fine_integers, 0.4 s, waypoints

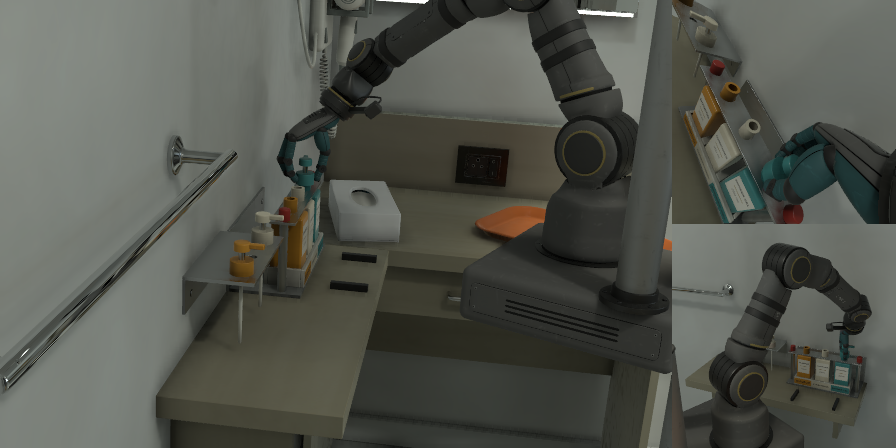R 530 64 145, -1 0 -100, 71 70 -1, 25, tips 12 19 104, 18 56 105, 3 57 105. Base. Camera -360 1397 571, 50 -81 -30, -84 -54 5
52983,6366,14480,-12143,-28902,77,2496,1243,1899,10418,1776,5628,10510,326,5682,10520,0,0,0

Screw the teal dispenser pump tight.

53043,6344,14428,-21564,-22801,139,1024,1435,3450,10043,1714,4715,10238,378,5142,10380,2,-10,-1
